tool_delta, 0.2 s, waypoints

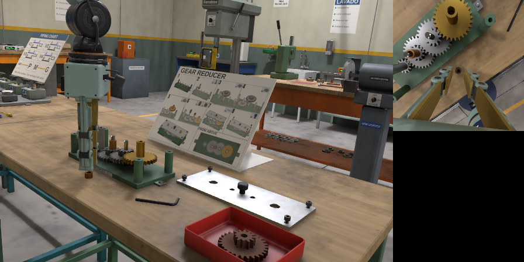R -255 304 858, -1 100 0, 5 0 -100, 34. Base. Camera 356, 2 24 97, 100 -7 0

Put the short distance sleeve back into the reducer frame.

R501500503500501500500 B500500500
